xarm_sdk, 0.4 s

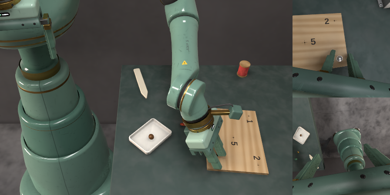R 282 47 287, 0 0 -100, 0 -100 0, 110. L 432 465 29, 28 41 -87, 83 -56 0, 31. Camera 824 217 671, -70 11 -71, 16 99 0
right.set_servo_cartesian([281.6, 46.6, 286.9, 180.0, 0.0, 0.1])
right.set_gripper_position(850)
left.set_servo_cartesian([431.9, 465.0, 28.7, -180.0, -29.8, 56.1])
left.set_gripper_position(238)

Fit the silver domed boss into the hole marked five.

right.set_servo_cartesian([281.7, 46.6, 286.8, 180.0, 0.0, 0.1])
left.set_servo_cartesian([429.6, 464.0, 24.2, -179.7, -30.2, 55.9])
